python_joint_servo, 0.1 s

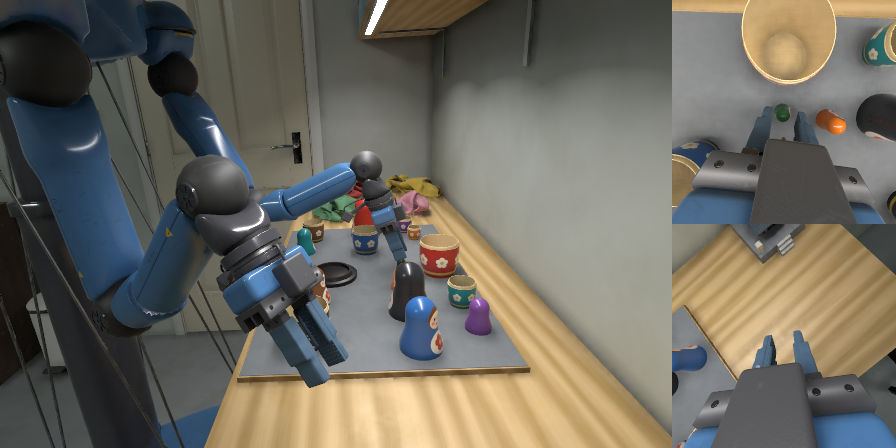R joints 30 5 133 0 -102 0, 460 -436 175, 51 -29 -81, -50 -87 0, 28. L joints -12 20 95 -1 -95 2, 610 110 70, 34 -6 -94, -17 -99 0, 34. Torso joints 642. Base. Camera 498 -786 449, -4 95 -32, 100 3 -6
right.servo_j([0.526, 0.081, 2.316, 0.003, -1.773, -0.006])
right.gripper.move(0.028)
left.servo_j([-0.203, 0.353, 1.653, -0.013, -1.656, 0.031])
left.gripper.move(0.034)
torso.move(0.642)
base.move(0.000, 0.000, 0.000)

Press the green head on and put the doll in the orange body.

left.servo_j([-0.203, 0.341, 1.619, -0.014, -1.609, 0.032])
